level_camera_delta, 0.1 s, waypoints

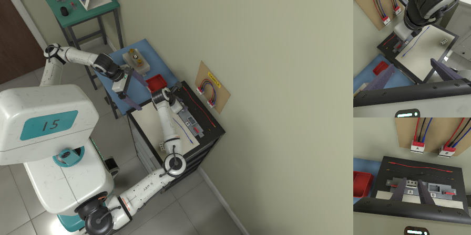R 123 1075 584, 47 82 32, 57 0 -82, 39. L -86 988 575, 57 82 -9, -16 0 -99, 128. Base. Camera 1128, 8 90 42, 100 -8 0

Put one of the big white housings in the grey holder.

R500506500500500500490 L500499499500501500500 B500500500
